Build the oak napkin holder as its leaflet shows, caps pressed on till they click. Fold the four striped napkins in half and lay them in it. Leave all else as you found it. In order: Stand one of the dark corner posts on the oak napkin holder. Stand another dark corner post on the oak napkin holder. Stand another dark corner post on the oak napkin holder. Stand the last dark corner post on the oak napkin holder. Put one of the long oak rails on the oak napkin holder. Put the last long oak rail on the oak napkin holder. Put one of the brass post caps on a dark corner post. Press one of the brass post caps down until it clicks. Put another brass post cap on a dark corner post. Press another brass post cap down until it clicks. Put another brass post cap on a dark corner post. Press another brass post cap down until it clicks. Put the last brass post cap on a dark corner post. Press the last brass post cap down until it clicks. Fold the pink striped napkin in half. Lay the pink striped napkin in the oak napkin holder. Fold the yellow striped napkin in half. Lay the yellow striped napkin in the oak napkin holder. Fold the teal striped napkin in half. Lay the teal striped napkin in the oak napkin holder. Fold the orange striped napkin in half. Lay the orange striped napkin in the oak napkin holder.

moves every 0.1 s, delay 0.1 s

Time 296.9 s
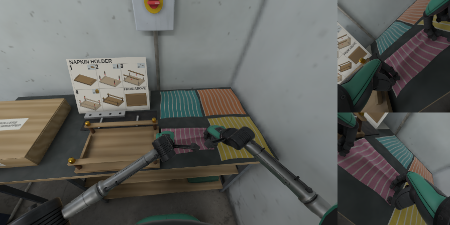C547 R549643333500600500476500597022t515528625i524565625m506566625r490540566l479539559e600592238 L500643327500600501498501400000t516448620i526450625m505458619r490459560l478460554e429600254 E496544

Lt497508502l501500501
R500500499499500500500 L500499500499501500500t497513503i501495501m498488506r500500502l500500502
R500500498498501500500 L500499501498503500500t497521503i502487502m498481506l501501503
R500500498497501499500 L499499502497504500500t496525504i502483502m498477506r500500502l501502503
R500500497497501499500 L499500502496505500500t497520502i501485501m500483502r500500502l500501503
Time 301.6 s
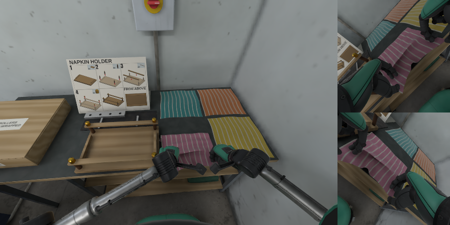C547 R551643308502600491480509598022t515528625i524565625m506565625r490540566l479539559e607584222 L504643308499600492486492401022t514472624i524435626m506435625r490460566l478461559e426602248 E496544

hold
hold
R499499507 L500498502t501503500i500496500m500497500
R498499515 L499496503t501509500i500491500m500491500
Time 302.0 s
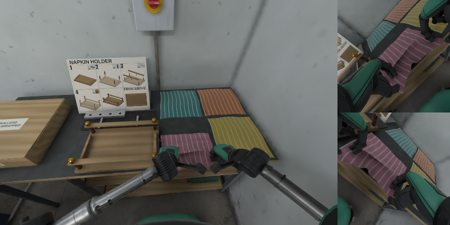C547 R551643308502600491480509598022t515528625i524565625m506566625r490540566l479539559e607584222 L504643308499600492486491401022t514472624i524435625m506435625r490460566l478461559e426602248 E496544

R496499524 L498494506t500514500i500486500m500486500
R494499530 L498493508t500517500i500483500m500483500
R494498534 L498494509t500513500
R494498533 L498496510501499500500m500493500
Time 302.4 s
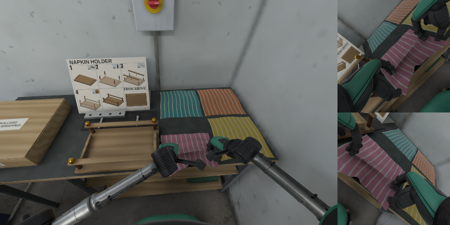C547 R549642319502600491480509598022t515528625i524565625m506566625r490540566l479539559e604588229 L504641310499600492486491401054t515487624i524419625m506419625r490460566l478461559e426601249 E496544

R496501524 L498498511502498500500
R498504515 L498498511502498500500
R499506507 L498499510502498500500
R500506503 L497500511502498499500
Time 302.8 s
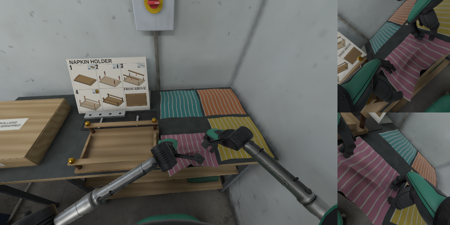C547 R548643327502600490480510597022t515528625i524565625m506566625r490540566l479539559e600592238 L503640314499600493488493401063t515492624i524415625m506414625r490460566l478461559e426601251 E496544

R500506500 L497500511502498499500
R500505499 L497499511502498500500
R500503495 L498499511502498500500
R501502491 L497500512502498500500
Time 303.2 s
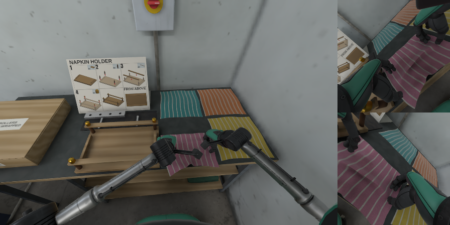C547 R548645328502600491480509598022t515528625i524565625m506566625r490540566l479539559e599593238 L502640319500600496491496400063t515493624i524415625m506414625r490460566l478461559e427601252 E496544

R501502488 L497500511502498500500
R501502488 L497500511501498500500
R501503487 L498500511501498500500
R502503487i500496499 L498500511502498500500
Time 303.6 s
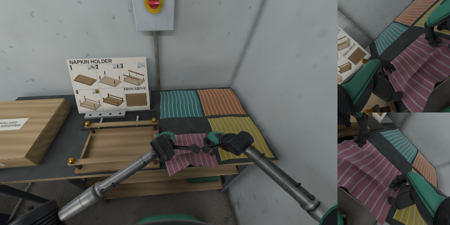C547 R548645324502600492480508598024t515528625i524568626m506566625r490540566l479539559e600592235 L501640324500600498494498400063t515493624i524415625m506414625r490460566l478461559e428600253 E496544

R502503487 L498500510502498500500
R502502487i499495499 L498501507
R502502488i499495499 L499502504e498498503
R502501489i499495499 L499504502
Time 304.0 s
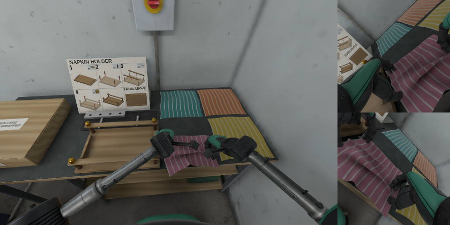C547 R549645320502600492480508598023t515528625i524567625m506566625r490540566l479539559e602590231 L500640328500600500496500400063t515493624i524415625m506414625r490460566l478461559e429600255 E496544

R501498492i499495499 L499504502
R501494495 L499504501
R500492498i500501500 L500503501
R500493500i501503501 L500503501
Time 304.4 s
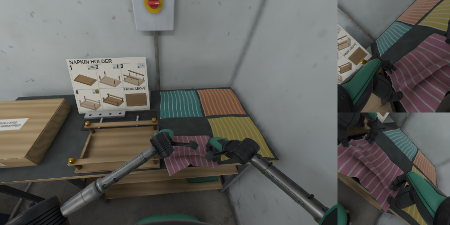C547 R549644317502600491480509598021t515528625i523562625m506566625r490540566l479539559e603589229 L499642329500600500496500400063t515493624i524415625m506414625r490460566l478461559e428600255 E496544

hold
hold
hold
R500499501t500497500i500503500m500502500
R500499502501500500500t500491500i500509500m500508500
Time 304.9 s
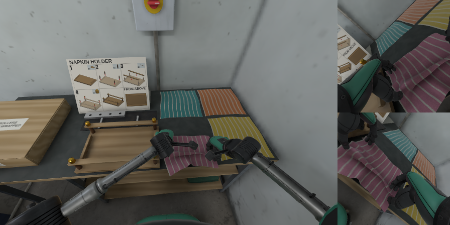C547 R549642317502600491480509598022t515528625i524565626m506566625r490540566l479539559e604589229 L499643329500600500496500400063t515493624i524415625m506414625r490460566l478461559e428600255 E496544

R500498504502500501500t500486500i500514500m500513500
R499498505502500501500t500483500i500517500m500517500
R499498506502500500500t500487500i500513500m500513500
R499498506502500500500
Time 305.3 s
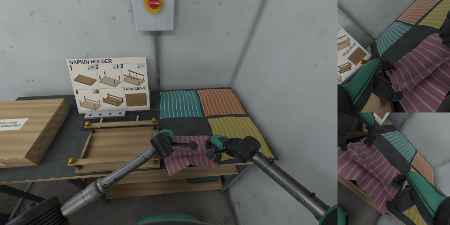C547 R549642319501600493480507598053t515513625i524581626m506581625r490540566l479539559e604589230 L499643329500600500496500400063t515493624i524415625m506414625r490460566l478461559e428600255 E496544

R500499507502500501500
R500500507502500501500
R500500506502500500500
R499500506502500500500
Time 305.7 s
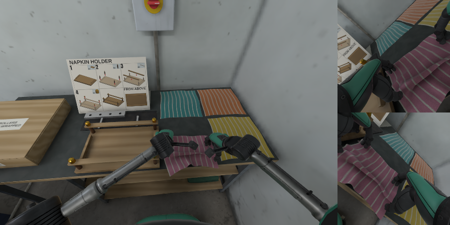C547 R549642322501600496480504598063t515508625i524586626m506586625r490540566l479539559e603589231 L499643329500600500496500400063t515493624i524415625m506414625r490460566l478461559e428600255 E496544

R499501506
R500502506501500500500
R500502506502500500500
R500501506
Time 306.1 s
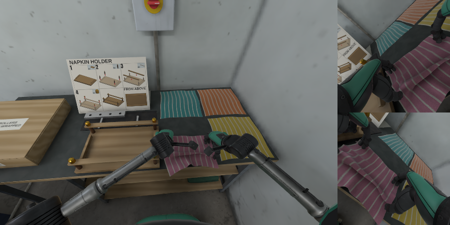C547 R549642325501600498480502598063t515508625i524586626m506586625r490540566l479539559e602590232 L499643329500600500496500400063t515493624i524415625m506414625r490460566l478461559e428600255 E496544

R499501505501500501500
R500501504501500501500
hold
hold
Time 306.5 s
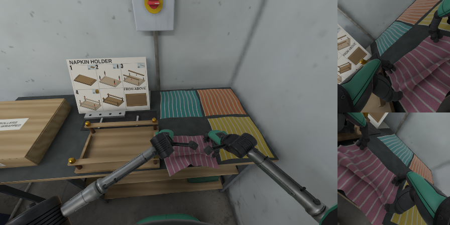C547 R548643327500600500480500598063t515508625i524586626m506586625r490540566l479539559e601591233 L499643329500600500496500400063t515493624i524415625m506414625r490460566l478461559e428600255 E496544

hold
R499500498501500500500 L500498500
R498501497502500500500 L500497500
R498502496503500500500 L500495500
R498503495504500501500 L501494499
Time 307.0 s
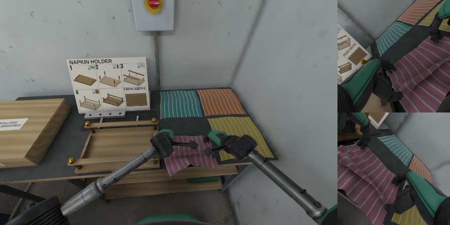C547 R548643326500600501480499598063t515508625i524586626m506586625r490540566l479539559e601591231 L499642329500600500496500400063t515493624i524415625m506414625r490460566l478461559e428600255 E496544

R499504496 L501493499
R499505498 L501492499
R500505499 L501492500
R500504498 L501493500
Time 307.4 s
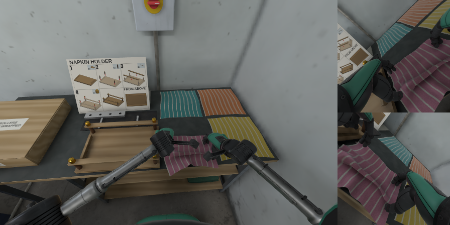C547 R547645325499600505480495598063t515508625i524586626m506586625r490540566l479539559e601591229 L500639328500600500496500400063t515493624i524415625m506414625r490460566l478461559e428600256 E496544

R500502496 L501494500
R501502493 L501493500
R501502492 L501493500
R501502492t501496500 L501493499
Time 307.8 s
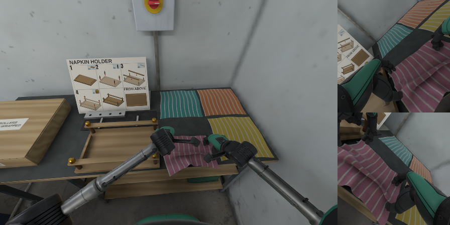C547 R548645323499600505480495598059t514512625i524586626m506586625r490540566l479539559e601591228 L500636328500600500496500400063t515493624i524415625m506414625r490460566l478461559e429599256 E496544

R500499492t501494500 L501493499
R500495493 L501493499
R500488497t501495500 L501493500
R500484500t500499500 L501493500
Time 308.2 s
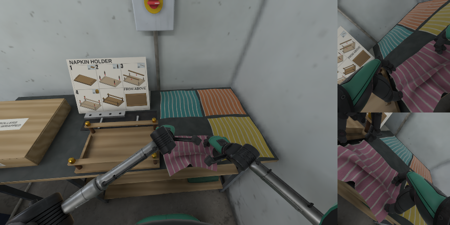C547 R548644321499600504480495598064t515507625i524586626m506586625r490540566l479539559e602590225 L501634328500600500496500400063t515493624i524415625m506414625r490460566l478461559e429599257 E496544

R500485500t500501500 L500494500
R500489500 L500496499
R500494500
hold
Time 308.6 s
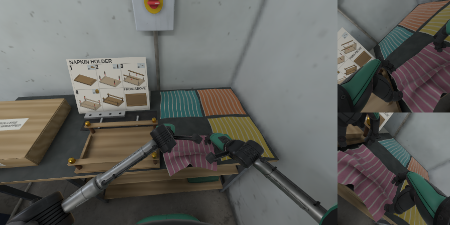C547 R548638321499600505480495598064t515507625i524586626m506586625r490540566l479539559e603589226 L501632328500600500496500400063t515493624i524415625m506414625r490460566l478461559e429599257 E496544

hold
hold
B496500500
B484500500
B468500500
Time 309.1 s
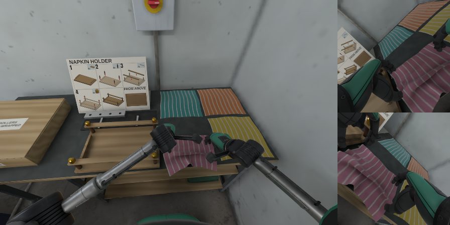C547 R548638320499600504480496598063t515507625i524586626m506586625r490540566l479539559e603588226 L501632328500600500496500400063t515493624i524415625m506414625r490460566l478461559e429599257 E496544

B454500500
B446500500
B445500500
B452500500
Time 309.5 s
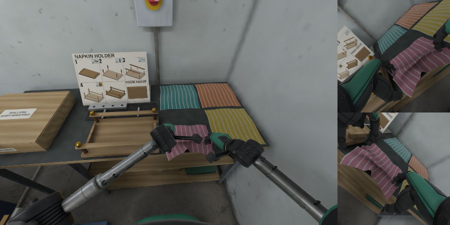C547 R548638321499600505480495598063t515507625i524586626m506586625r490540566l479539559e603589230 L501632328500600500496500400063t515493624i524415625m506414625r490460566l478461559e429599261 E496544

B465500501
L500502505500500500500 B481500501
hold
hold
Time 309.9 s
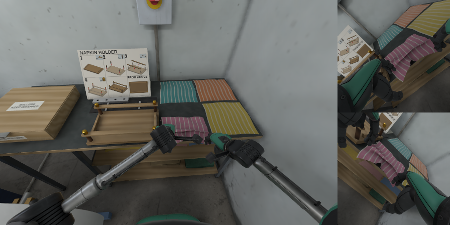C547 R548638321499600505480495598063t515507625i524586626m506586625r490540566l479539559e603589228 L501631329500600501496501400063t515493624i524415625m506414625r490460566l478461559e429599259 E496544

R500501502
hold
hold
hold
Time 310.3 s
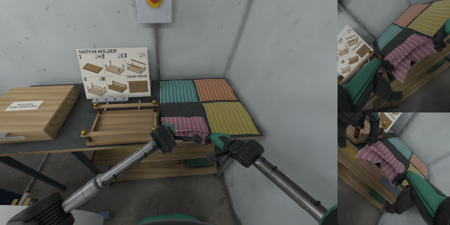C547 R548638321499600504480495598063t515507625i524586626m506586625r490540566l479539559e603589226 L501632328500600501496501400063t515493624i524415625m506414625r490460566l478461559e429599257 E496544

hold
hold
hold
hold
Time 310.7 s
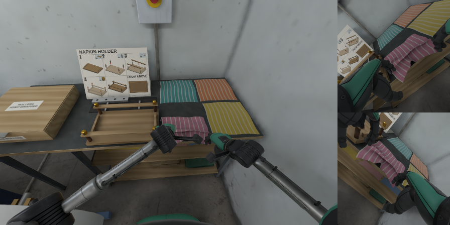C547 R548638321499600504480495598063t515507625i524586626m506586625r490540566l479539559e603589226 L501632328500600501496501400063t515493624i524415625m506414625r490460566l478461559e429599257 E496544

R500500499502500500500t500503500i500497500m500496500 L500500498502500500500t500495500i500505500m500504500
R500501500504500501500t500509500i500491500m500491500 L500502498504500500500t500494500i500506500m500510500
R500502501506500501500t500503500i500499500m500498500 L500504497507501500500t500494500m500505500
R501503501508500502500t500515499i499493500m500494499r500500498l500501499 L501505497509501499500t500495500i500505500m500505500
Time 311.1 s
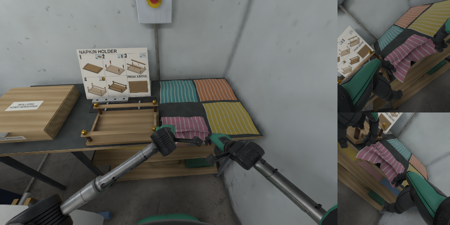C547 R548638321498600508480492598053t516512625i524580626m506580625r490540566l479539559e603589225 L501632328500600504496504400053t515488624i524419625m506420626r490460566l478461559e429599256 E496544

R501504501511500502500t499502500i500497500m500497500r500500501l500500501 L501506496511501499500t500496500i500505500m500503500
R501504501513500503500t499503500i500495500m500495500r500500501l500500501 L501507494513501499500t500496500
R500504501514500503500t500506499i500496499m500497500r500500501l501500500 L501508494515501499500t500497500i500501500m500502499
R500505501514500503500t501520496i499490498m500491498r500500497l501501498 L502509494515501499500t501485498i499507499m500508498r500499498l501500499
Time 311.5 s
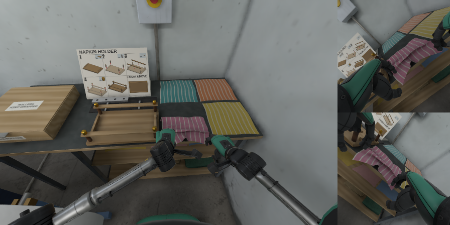C547 R548640322495597524481476595044t515517625i524577626m506576625r490540566l478539560e601589218 L501635327501598521494521402044t515483624i524424625m506424625r490460566l478461559e425600251 E496544

R501506501514500503500t500503500i500497500m500498500r500500499l501500500 L501509494514501499500t500498500i500501500m500502500r500499500l501500500
R501506501514500502500t500494501i500502501m500501501r500500501l500500501 L501508495514501499500t500489498i499506499m500505499r500500498l500500499
R501506501514500502500r500500502 L501509495514501499500t499507501i500497501m500496501r500500501l500500501e495501489
R500506501514500503500r500500501 L501510496515500499500e496501491
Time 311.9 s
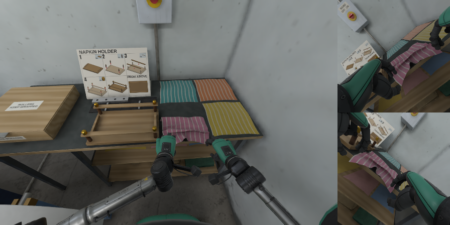C547 R548642324491590542482457588036t515522624i523574626m506574625r490540566l479539560e594591208 L502638325503591541493541409031t515475623i523429625m506429624r490460565l479461559e422602245 E496544

R500507501513500503500m500501500 L501510496515500499500
R501507501513500503500 L501510496514500499500t500503500
R501507501514500503500 L501510497514500499500
R500508501514500503500 L501510498515500499500
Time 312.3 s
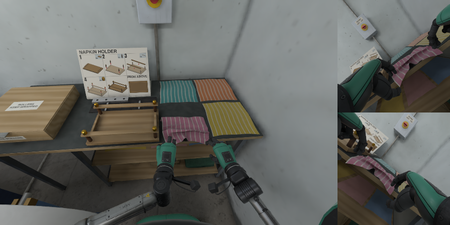C547 R548644325488580559484440578042t515518625i523575626m506575625r490540566l479539560e581595201 L502642324504581558493558419042t515482624i523425626m506425625r490459566l479461560e422602241 E496544

R500508501514500503500 L501511497515500499500
R500508501513500503500 L501511497514500498500
R500508501513500503500 L501511498514500498500
R500507502513500503500 L501510499514500499500
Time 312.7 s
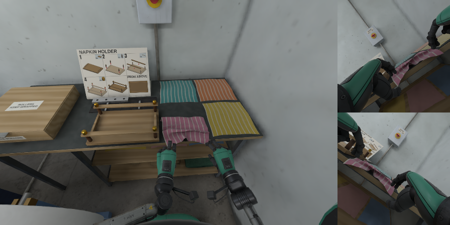C547 R548647326485567573487425565042t515518625i523575626m506575625r490540566l479539560e567598200 L503646324506567574495574433042t515482624i523425626m506425625r490459566l479461560e424603240 E496544

R500506502512500502500 L501509499512500499500
R501505501510500502500 L501507499510500499500
R500504500507500502500 L501504499507500500500
R500503501505500501500e500503507
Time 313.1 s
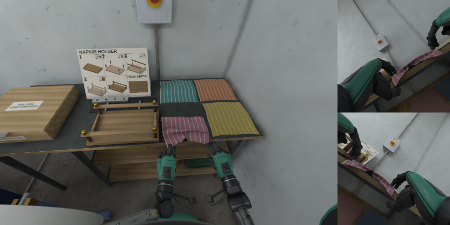C547 R548649327483553583489415552042t515518625i523575626m506575625r490540566l479539560e560601204 L503648323507554584496584446042t515482624i523425626m506425625r490459566l479461560e429604241 E496544

hold
R501500500501500500500 L499500500
hold
hold
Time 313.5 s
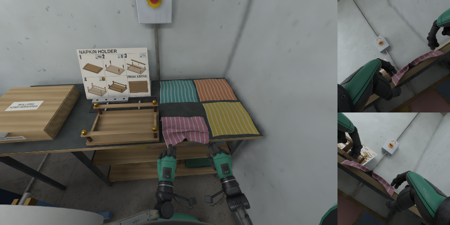C547 R548649327482550585490414549042t515518625i523575626m506575625r490540566l479539560e559602205 L503649324507553585495585448042t515482624i523425626m506425625r490459566l479461560e429604241 E496544

hold
R500500502 L500501502
R499501504e504501504 L500501504
R499501507e507502506 L499501507
R500501509e506503508 L499502509
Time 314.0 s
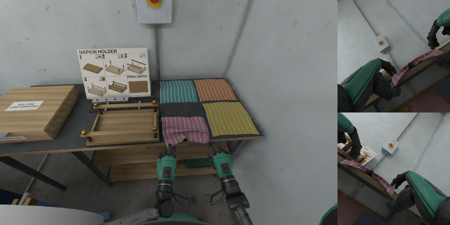C547 R548650328482550585490414549042t515518625i523575626m506575625r490540566l479539560e560602206 L503649325507553585495585448042t515482624i523425626m506425625r490459566l479461560e430604242 E496544

R500501511e503503509 L498502511
R499500512e501503510 L498501512
R499500511e501503509 L498501512
R499500510e500503508 L499500511
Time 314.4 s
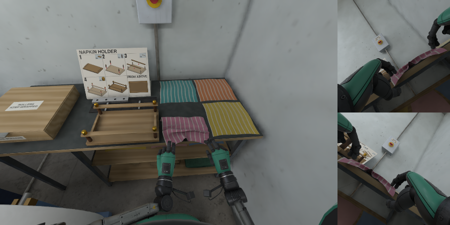C547 R548650333482550585490414549042t515518625i523575626m506575625r490540566l479539560e562603210 L502650329507553585495585448042t515482624i523425626m506425625r490459566l479461560e431604244 E496544

R499500510e500503508 L499500510
R499500510e500502508 L500500510
R500500510e500502509 L500500511
R500500509e500502508 L499499511
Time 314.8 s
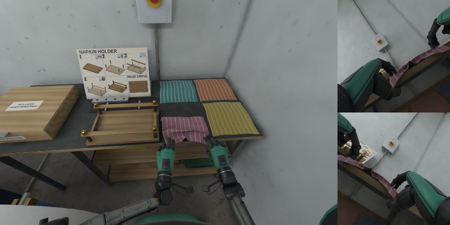C547 R548650336482550585490414549042t515518625i523575626m506575625r490540566l479539560e562604213 L502650333507553585495585448042t515482624i523425626m506425625r490459566l479461560e432604246 E496544

R500499508e500502507 L499500509
R499499507e500501506 L500500507
R499499505e500501505 L500500505
R500500504e500501504 L499500504
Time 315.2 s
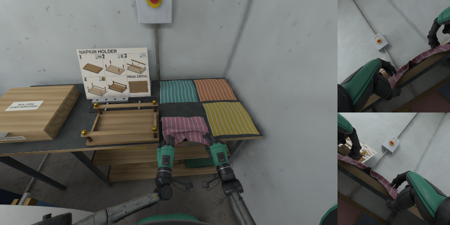C547 R547650340482550585490414549042t515518625i523575626m506575625r490540566l479539560e562605216 L502650337507553585495585448042t515482624i523425626m506425625r490459566l479461560e433603248 E496544

R500500502e500501502
L500499501
hold
hold
R500499499t500506500i500494500m500495500 L500499499t500495500i500505500m500505500
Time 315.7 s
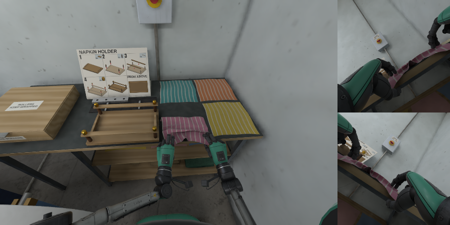C547 R547650341482550585490414549042t515518625i523575626m506575625r490540566l479539560e562605217 L502650338507553585495585448042t515482624i523425626m506425625r490459566l479461560e433603249 E496544

L500498499
R500498499i500494500m500495500 L500498498t500495500i500506500m500505500
R500498499t500505500i500493500m500495500 Lt500496500i500506500m500505500
R500498498t500504500i500493500m500495500 L500499498t500497500i500506500m500505500
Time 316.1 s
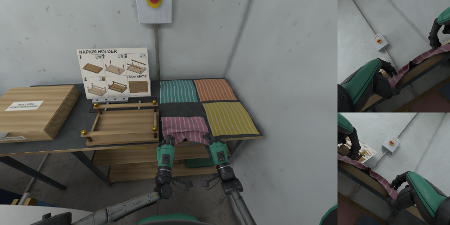C547 R547650340482550585490414549031t515524625i523569626m506570625r490540566l479539560e562605217 L502649337507553585495585447031t515477624i523431626m506430625r490459566l479461560e433603248 E496544

R500498498t500504500i500493500m500495500 L500498499t500497500i500506500m500505500
R500498498t500505500i500493500m500495500 L500498499t500496500i500506500m500505500
R500498499t500505500i500493500m500495500 L500498499i500506500m500505500
R500498499t500505500i500493500m500495500 L500498498t500496500i500506500m500505500
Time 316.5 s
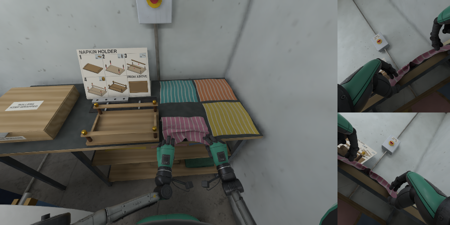C547 R547649340482550585490414549018t515529625i524560626m506564626r490540566l479539560e562605216 L502649337507553585495585447021t515473624i523438626m506436625r490459566l479461560e432603248 E496544

R500498498t500505500i500493499m500495500 L500498498t500496500i500506500m500505500
Rt500505500i500492499m500495500 L500498499t500496500i500506500m500505500
R500499498t499505500i500491499m500495500 L500498499t500496500i500506500m500505500
R500499498t499505500m500494500 L501498499t500496500i500507499m500505500
